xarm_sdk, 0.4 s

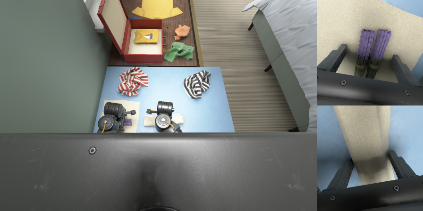R 356 -31 815, 0 0 -100, 100 6 0, 74. L 351 222 813, 0 0 -100, -100 4 0, 90. Base. Head 0 66. Camera 109 0 1617, 41 0 -91, 0 -100 0
right.set_servo_cartesian([356.0, -31.1, 814.9, 179.9, 0.0, 93.3])
right.set_gripper_position(568)
left.set_servo_cartesian([350.5, 222.5, 813.1, -179.9, 0.2, -92.4])
left.set_gripper_position(696)
base.move(0.0, 0.0, 0.0)
head.move(-0.1, 66.1)

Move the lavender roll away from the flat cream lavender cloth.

right.set_servo_cartesian([356.4, -30.9, 815.0, 179.9, 0.1, 93.4])
right.set_gripper_position(522)
left.set_servo_cartesian([350.5, 222.6, 811.4, -179.6, 0.2, -92.4])
base.move(-0.1, 0.0, 0.0)
